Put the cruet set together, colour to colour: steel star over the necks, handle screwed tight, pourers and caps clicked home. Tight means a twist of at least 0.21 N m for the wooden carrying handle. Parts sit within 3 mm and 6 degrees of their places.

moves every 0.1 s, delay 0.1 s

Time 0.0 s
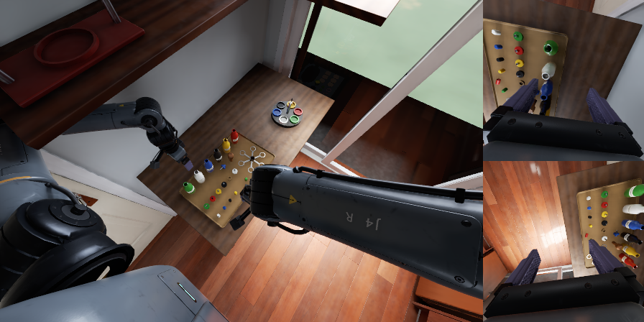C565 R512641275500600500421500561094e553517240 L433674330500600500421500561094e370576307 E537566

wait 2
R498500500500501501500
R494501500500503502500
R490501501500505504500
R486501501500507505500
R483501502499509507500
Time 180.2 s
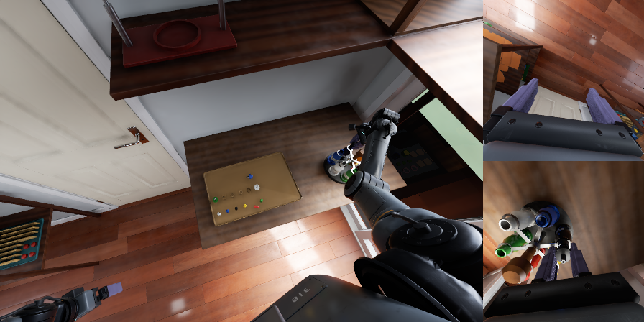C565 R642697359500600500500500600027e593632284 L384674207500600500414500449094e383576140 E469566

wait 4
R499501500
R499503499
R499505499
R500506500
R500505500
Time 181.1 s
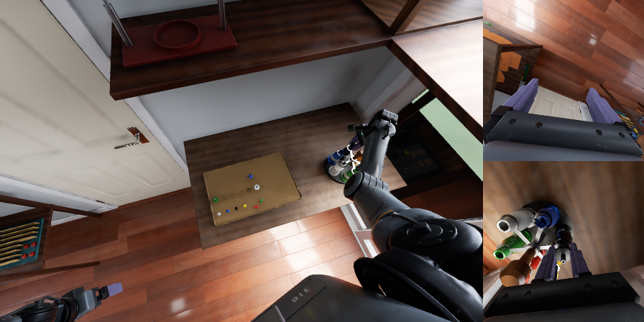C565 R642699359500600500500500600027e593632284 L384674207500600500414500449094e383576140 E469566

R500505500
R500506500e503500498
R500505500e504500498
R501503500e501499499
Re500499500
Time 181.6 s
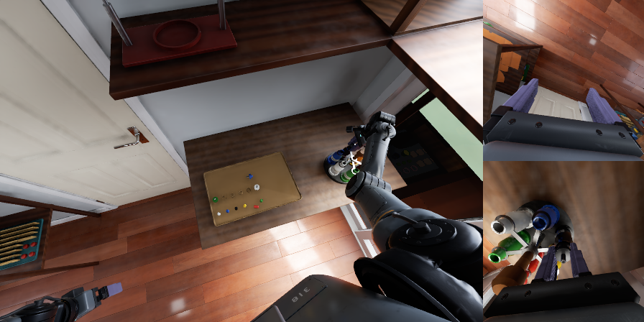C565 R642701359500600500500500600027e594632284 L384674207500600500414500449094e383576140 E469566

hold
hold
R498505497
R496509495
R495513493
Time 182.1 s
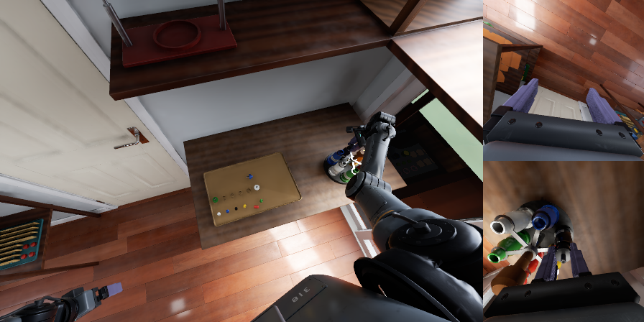C565 R642701359500600500500500600027e594632284 L384674208500600500414500449094e382576140 E469566

R494517492
R494518492
hold
R495513493
R496508495
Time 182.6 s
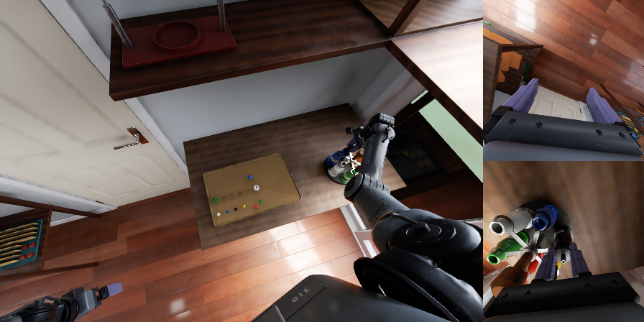C566 R644705358500600501499499600027e596636280 L389677203500600500415500447094e388580135 E469566

R498503498
R500497500
R500494501
R500493501
hold
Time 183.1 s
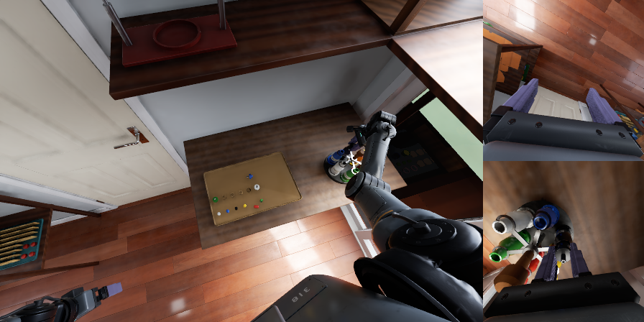C565 R642700359500600500500500600027e594632283 L384674207500600500414500448094e383576140 E469566

R499498499
hold
hold
R499501499
R499504499
R499504500
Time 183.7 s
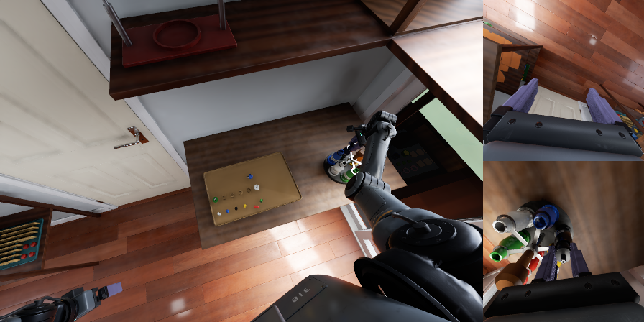C565 R642700359500600500500500600027e594632283 L384674207500600500414500449094e382576140 E469566

R500503500500500500512
hold
hold
hold
hold
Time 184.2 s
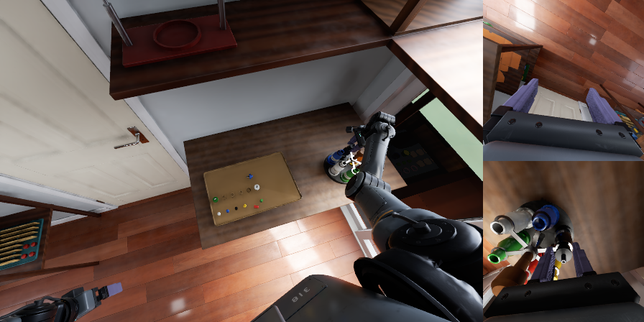C565 R642701359500600500500500600039e594632284 L384674207500600500414500449094e383576140 E469566

hold
R500494500
R498488500
R491485501500499500500
R482485501500498500507
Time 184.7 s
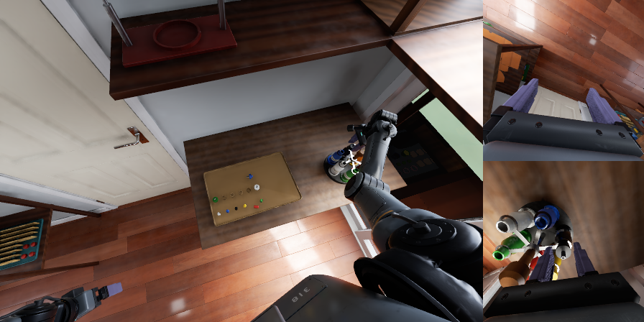C565 R641697359500600500500500600039e593632283 L384674207500600500414500449094e383576140 E469566

R468488499500497500500
R457491496500497500500
R450495492499497501500
R449496488499497501500
R449497485500496500500
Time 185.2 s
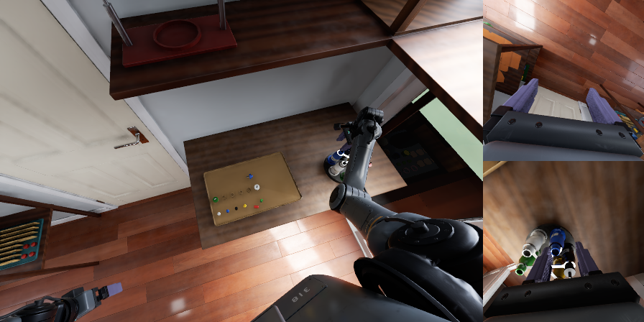C565 R620692357500600500494500600046e583640277 L384674207500600500414500448094e383576140 E469566

R450499483500496500500
R450500482500496500500
R451500482500496500500
R451501481499495501500
R451501481499495501500
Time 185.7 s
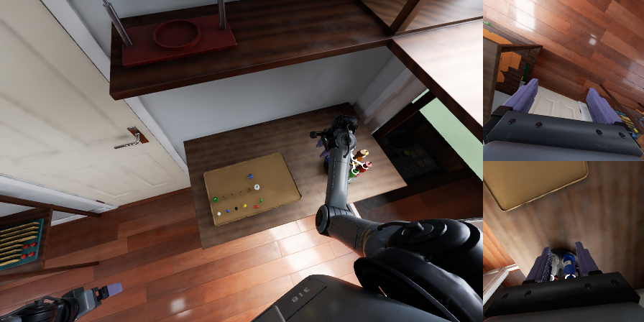C565 R592691348501600501486500599046e571647262 L384674207500600500414500449094e383576140 E469566

R450502481500495500500
R451503481500495500500e487504476
R451504481500495501500
R451504482500495501500
R451505481500495500500
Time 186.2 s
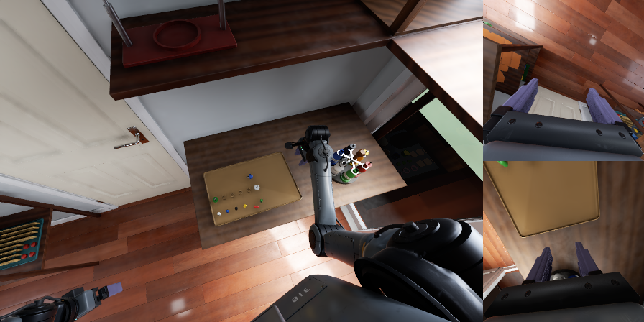C565 R565692338500600500477500597046e564650249 L384674207500600500414500449094e383576140 E469566

R451505482500495500500
R451506482499495501500
R451506482499495501500
R451507482500495500500
R452508481500495500500
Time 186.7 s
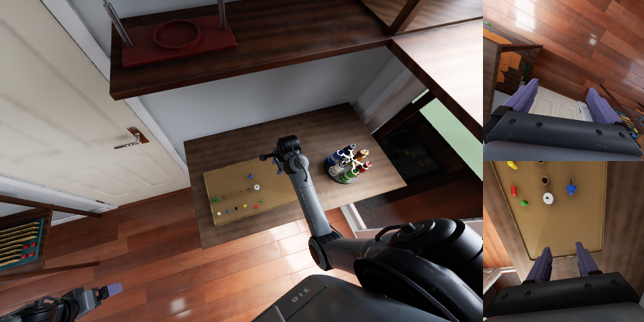C565 R537696327500600500468500595046e563650242 L384674207500600500414500449094e383576140 E469566

R452508482500495501500
R451508482500495501500
R451509481500495500500
R452510481500496500500
R452511481500496501500
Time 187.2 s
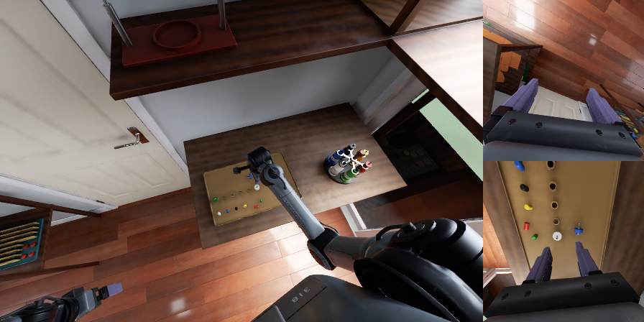C565 R511700317501600500459500591046e563650243 L384674207500600500414500449094e383576140 E469566

R452511481500495501500
R453512480500495501500
R453513480500496501500
R453514480500497500500
R453515480500497500500
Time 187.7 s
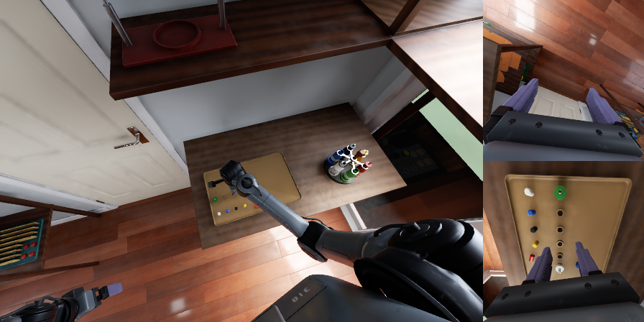C565 R484707306500600500452500588046e555649248 L384674207500600500414500449094e383576140 E469566

R456517482500496501500
R460519483499497501500
R470519488500497500500
R481517493500497500500
R492514497e493497504
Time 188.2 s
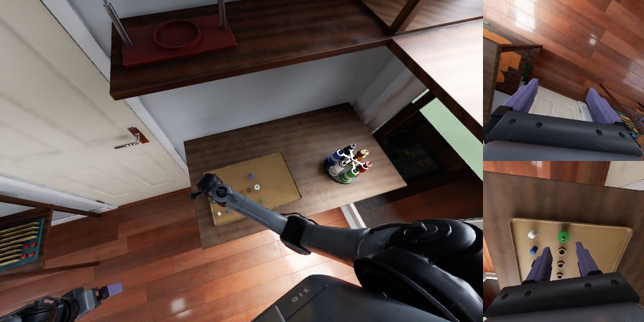C565 R464717298501600500446500584046e541646253 L384674207500600500414500449094e383576140 E469566

R497509499
R500505501
R500503500
hold
hold
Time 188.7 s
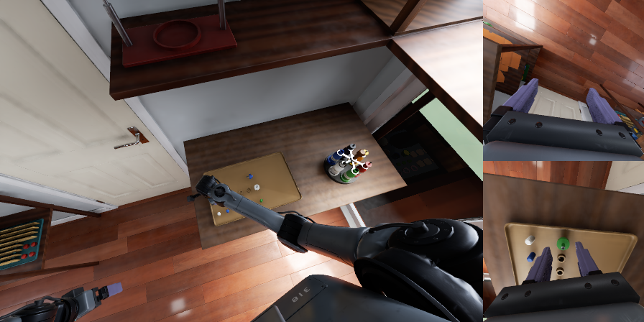C565 R462721298500600500446500584046e538645254 L384674207500600500414500449094e383576140 E469566

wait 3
R501506499
R502512499
R501519499
R500522500
R500519501
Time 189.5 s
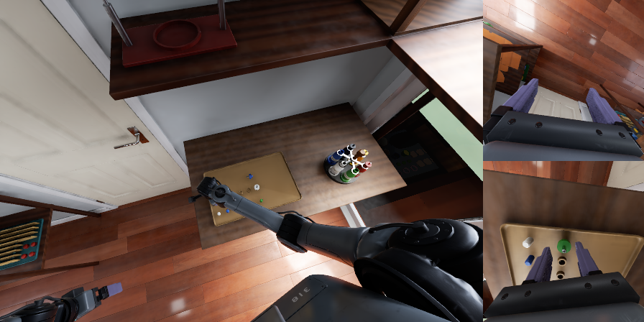C565 R463726298500600500446500584046e537645254 L384674207500600500414500448094e383576140 E469566

R500512501
R500506500
hold
hold
R500500500500500500460
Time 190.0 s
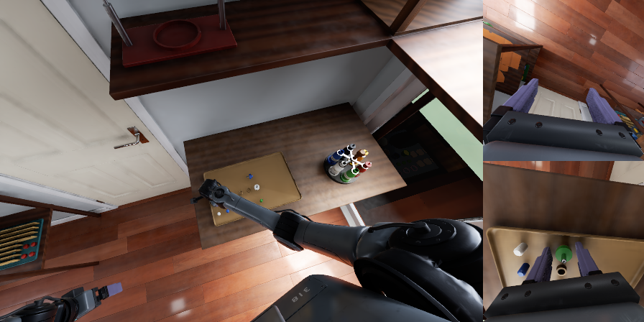C565 R463732298500600500446500584046e535644255 L384674207500600500414500449094e383576140 E469566

R500500500500500500460
R500500500500500500460
hold
hold
R500500500500500500464
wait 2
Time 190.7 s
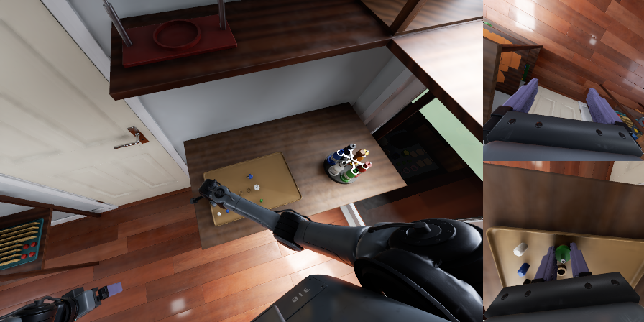C565 R463732298500600500446500584027e535644255 L384674207500600500414500449094e383576140 E469566

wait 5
R500494500
R501487500
R505481501500501500500
R513478502500503500500
R527478505500504500500
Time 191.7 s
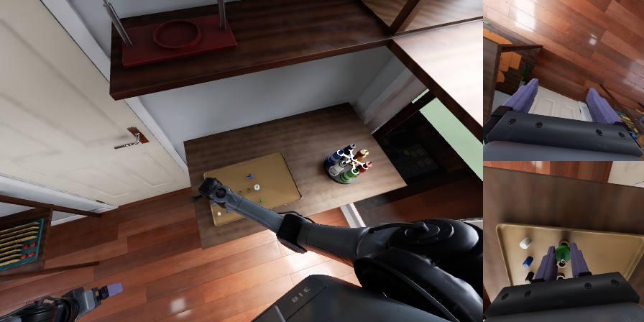C565 R464726298500600500447500585027e538645254 L384674207500600500414500449094e383576140 E469566

R540480506500504500500
R548483508500505500500
R551486509500505499500
R552488509500505499500
R552488509500506500500
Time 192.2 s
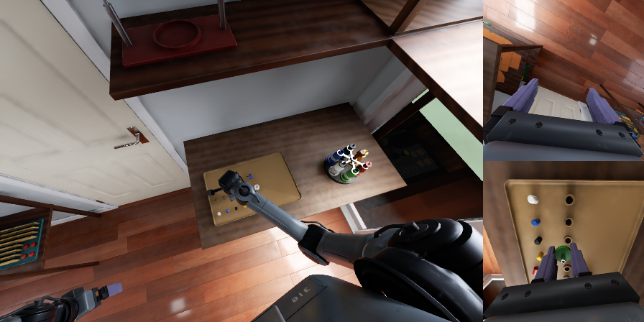C565 R487716302500600500454500589027e556650246 L384674207500600500414500449094e383576140 E469566

R552489509500506500500
R552490509500506499500
R552490509500507499500
R551490509500507499500
R551490508500507500500
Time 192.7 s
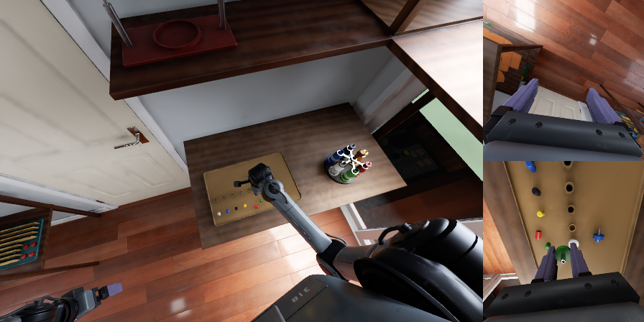C565 R516710306500600500466500594027e569650234 L384674207500600500414500449094e383576140 E469566

R551490509500507500500e501497479
R552491508500507499500e496497483
R552491509500507499500e494498487
R551491509500507500500
R551491509500507500500
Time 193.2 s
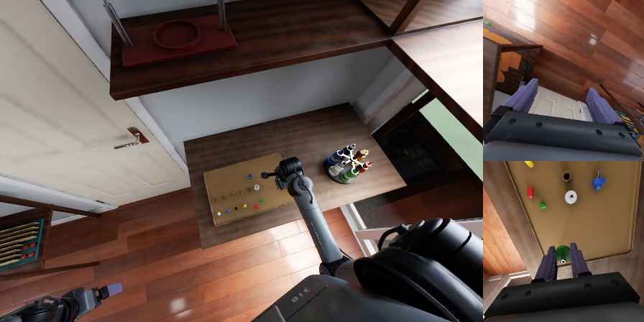C565 R545704311500600500479500598027e568649224 L384674207500600500414500449094e383576140 E469566

R551491509500507499500
R551490509500507499500
R552491510500507499500
R552491509500507500500
R552491509500507500500
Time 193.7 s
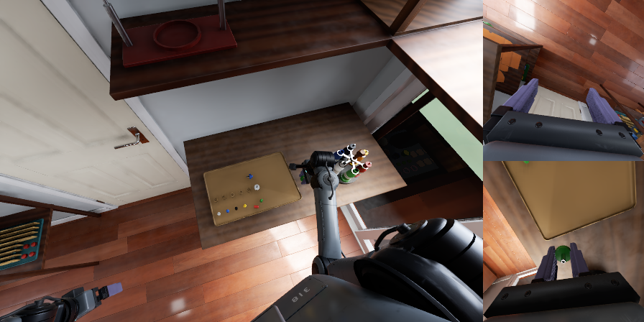C565 R574699316500600500492500600027e562649225 L384674207500600500414500449094e383576140 E469566

R551492509500507499500
R552492510500507499500
R552491510500507499500
R552491510500506499500
R552492509500505500500
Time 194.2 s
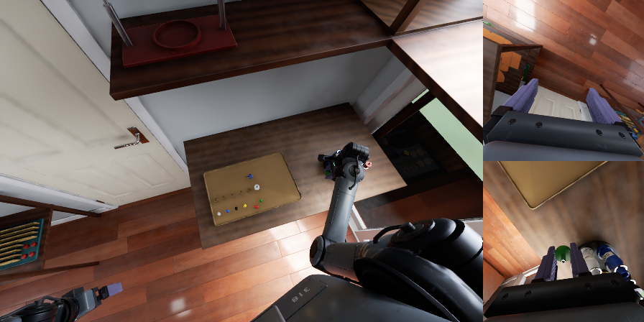C565 R602695320500600500505500600027e563650237 L384674207500600500414500449094e383576140 E469566

R552493509500505500500
R552494509500506499500
R551497508500505499500
R547500508500504500500
R535505506500504500500
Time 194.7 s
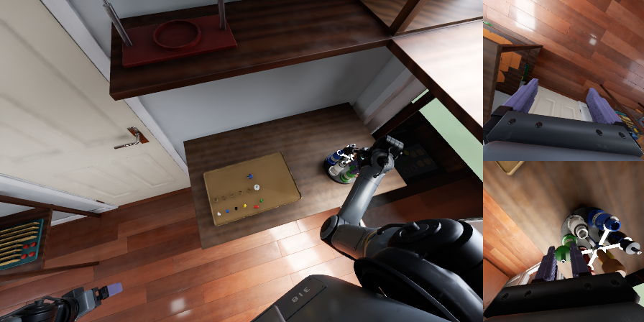C565 R631692325499600500515500599027e574649253 L384674207500600500414500449094e383576140 E469566

R523510504500503499500
R510511501500502499500
R503508500
R500506500
R499504500
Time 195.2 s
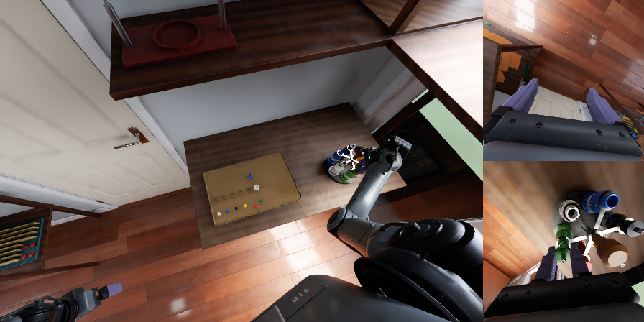C565 R639696326500600500519500598027e580647258 L384674207500600500414500449094e383576140 E469566

hold
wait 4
R500501500
R499502501
R499504501
R499505500
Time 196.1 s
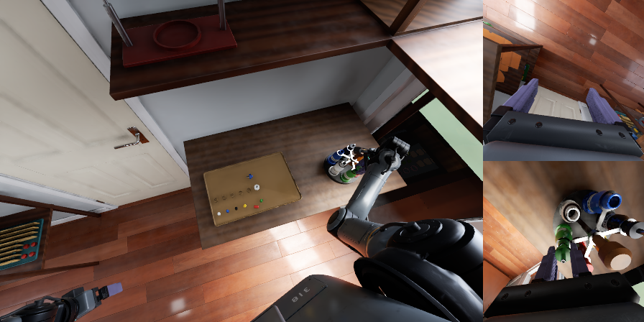C565 R639697326500600500519500598027e580647258 L384674207500600500414500449094e383576140 E469566

R500505500
R500506500
R500505500
R500504500
hold
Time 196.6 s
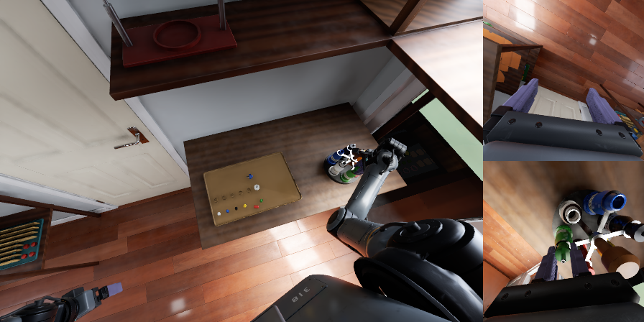C565 R639700327500600500519500598027e580647258 L384674207500600500414500449094e383576140 E469566

R500501500
hold
hold
R499505498
R498510497
R496514495
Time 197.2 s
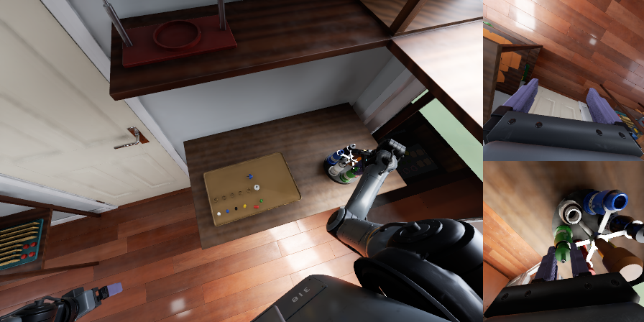C565 R639701327500600500519500598027e580647257 L384674208500600500414500449094e383576140 E469566

R495517494
R494519493
R494518494
R495514495
R497509497
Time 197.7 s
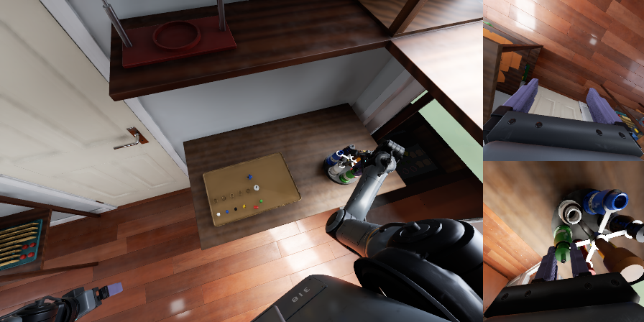C566 R641705325501600501518499598027e582650254 L389678203500600500415500447094e387580135 E469566

R498503499
R500497500
R500494500
R500493500
R500496500
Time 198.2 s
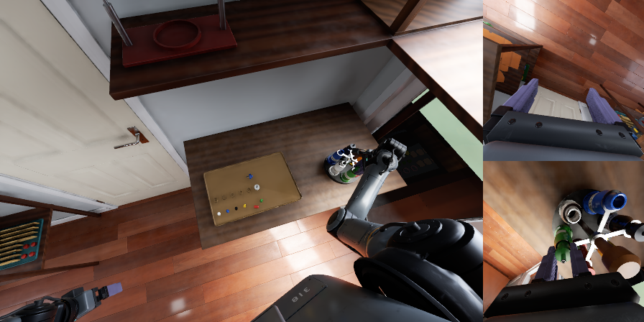C565 R639700326500600500519500598027e580647257 L384674207500600500414500448094e383576140 E469566

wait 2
R499501500
R499504500
R500504500
R500503500500500500512
hold
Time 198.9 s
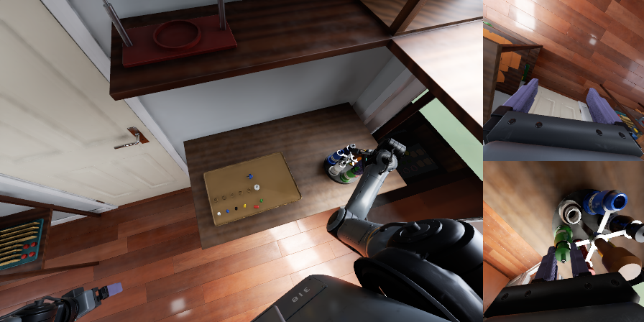C565 R639701327500600500519500598027e580647258 L384674207500600500414500449094e383576140 E469566

hold
hold
hold
hold
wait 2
R500495500
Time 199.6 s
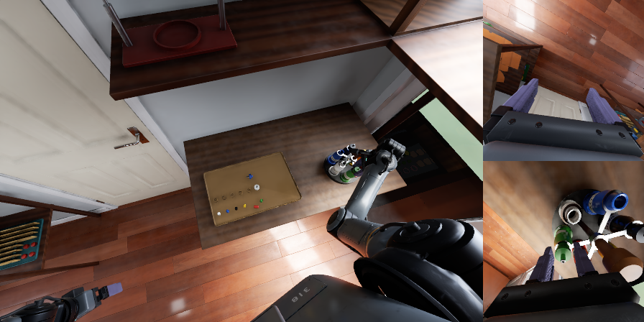C565 R639701327500600500519500598039e580647258 L384674207500600500414500449094e383576140 E469566

R498488499500499500500
R491483498500496500500
R480483497500493501507
R466485496500492501500
R454489495500491500500e475506483
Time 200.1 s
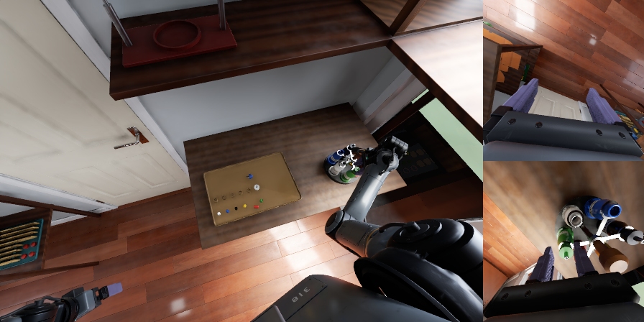C565 R635695326500600500513500599039e578648256 L384674207500600500414500449094e383576140 E469566

R448493495500490500500
R447496495500489500500
R447499495500489500500
R446502494499488501500
R446504494499487501500
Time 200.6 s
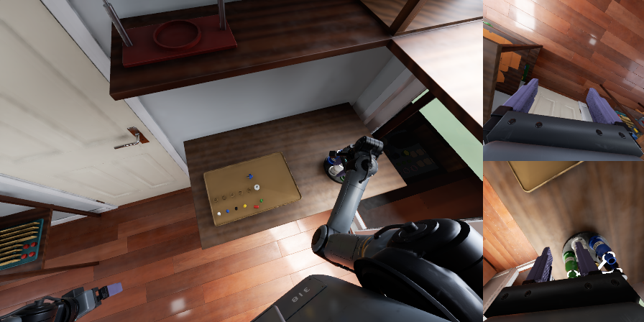C565 R607691323501600501494499600046e565650244 L384674207500600500414500449094e383576140 E469566

R447506495500487500500
R447508494500487500500
R447509494500487501500
R448510494500487501500
R448511494500486501500
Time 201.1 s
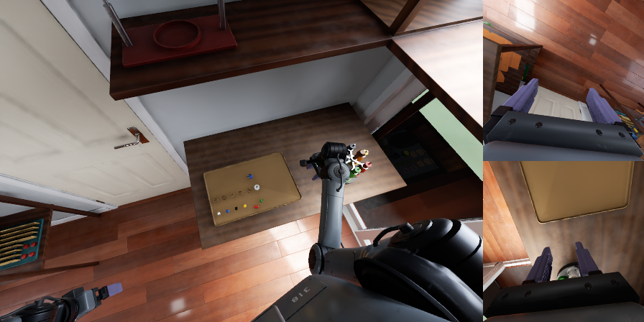C565 R577694320500600500469500595046e561650232 L384674207500600500414500449094e383576140 E469566

R448513495500486500500
R448515495500487500500
R449516495500488501500
R449517494500488501500
R450518495500489501500
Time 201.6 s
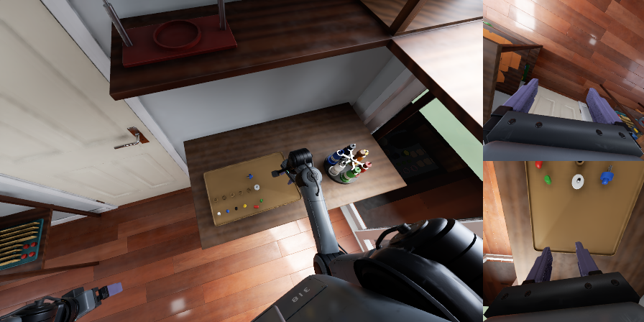C565 R549702317501600500446501584046e565650228 L384674207500600500414500449094e383576140 E469566

R451520496500489501500
R453522496500490501500
R458524496500491500500
R470523497501492500500
R482521498501494501500
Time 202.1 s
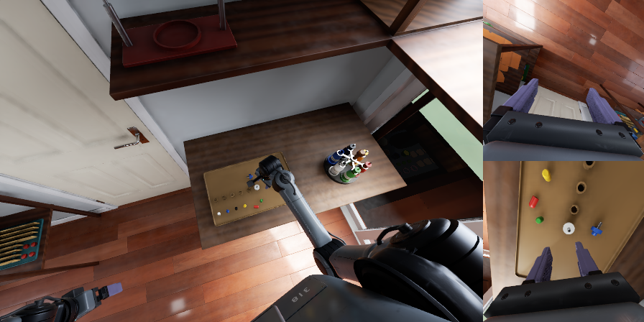C565 R523713315501600500430501572046e566650236 L384674207500600500414500449094e383576140 E469566

R492515499500497501500
R497509500
R500505501
R501503500
hold
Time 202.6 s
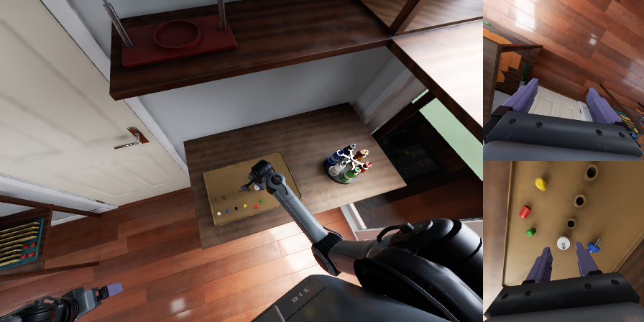C565 R518721314500600500426500568046e566650239 L384674207500600500414500449094e383576140 E469566

hold
hold
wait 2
R500506500
R500512500
R500519500
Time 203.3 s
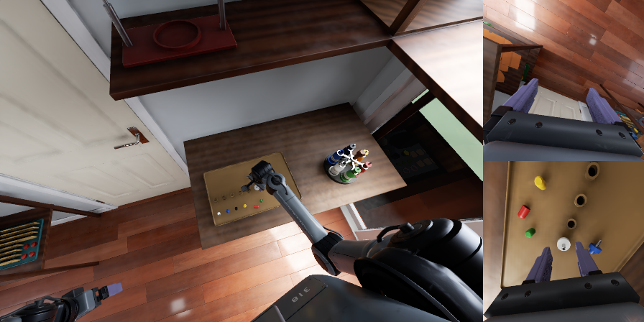C565 R518723314500600500427500568046e566650239 L384674207500600500414500449094e383576140 E469566

R500523500e502500509
R500519500
R500512500
R500506500
hold
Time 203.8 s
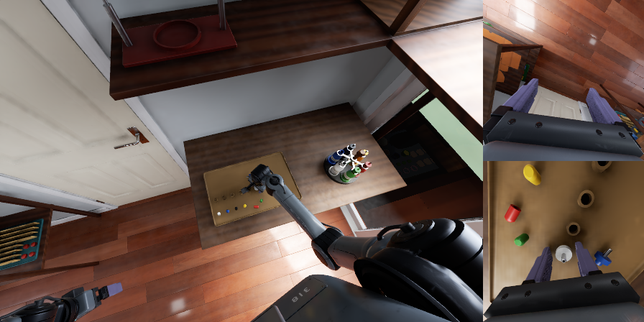C565 R518732314500600500427500568046e566650243 L384674207500600500414500449094e383576140 E469566

hold
R500500500500499500460
R500500500500499500460
R500500500500500500460
hold
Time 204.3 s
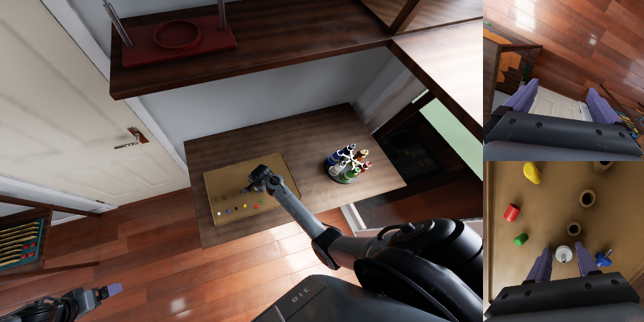C565 R518732314500600500426500567046e566650243 L384674207500600500414500449094e383576140 E469566

R500500500500500500460
R500500500500500500472
hold
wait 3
R500494500
R501486500
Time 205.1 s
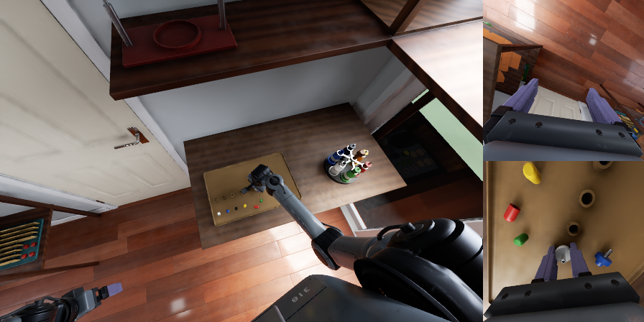C565 R518732314500600500426500567027e566650243 L384674207500600500414500449094e383576140 E469566

R506478501500503500500
R514473503500505500500
R528472505500507500500
R541475508500508500500
R549479510499509499500
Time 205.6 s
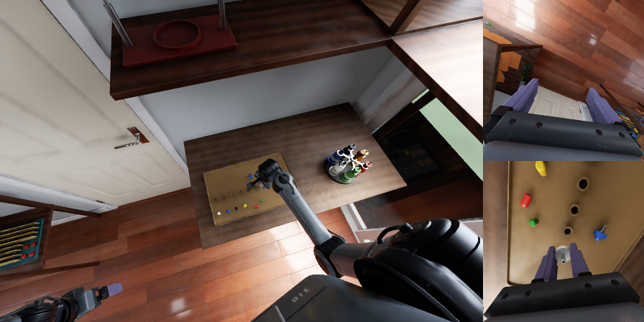C565 R527719316499600501432499573027e567650237 L384674207500600500414500449094e383576140 E469566

R550481511499510499500
R550482511500510500500
R551483511500511500500
R551483511500511499500
R551484511500512499500
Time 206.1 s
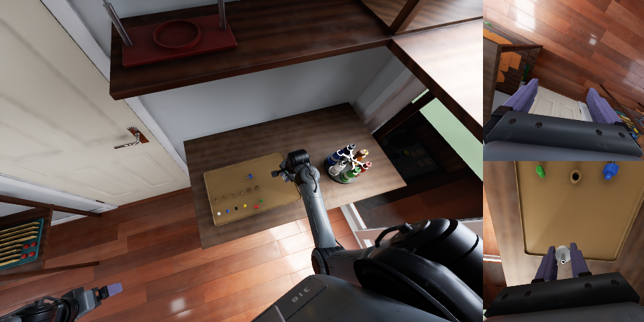C565 R555708322499600500448500585027e563650232 L384674207500600500414500448094e383576140 E469566

R552485511500512499500
R552485512500512499500
R552484512500512499500
R552484511500512500500
R551485511500512500500e504499525
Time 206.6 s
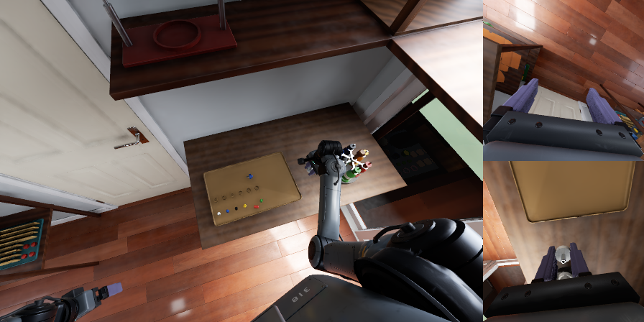C565 R583700327500600500468500595027e562650239 L384674207500600500414500449094e383576140 E469566

R552486511500511499500e509499526
R552487511500511499500
R552488511500510500500
R550490511500509500500
R547494510500509499500
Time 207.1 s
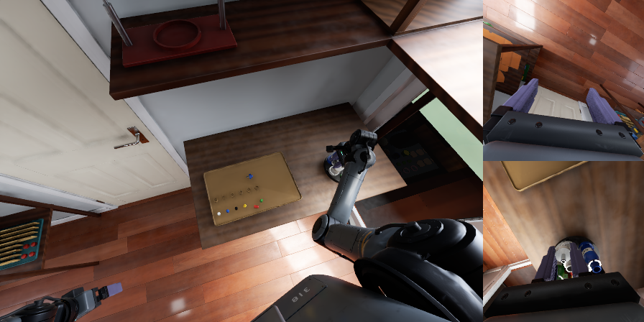C565 R612693333499600500489500599027e568649253 L384674207500600500414500449094e383576140 E469566

R535503507500508499500
R521510504500506500500
R509511501
R503509500
R500506500
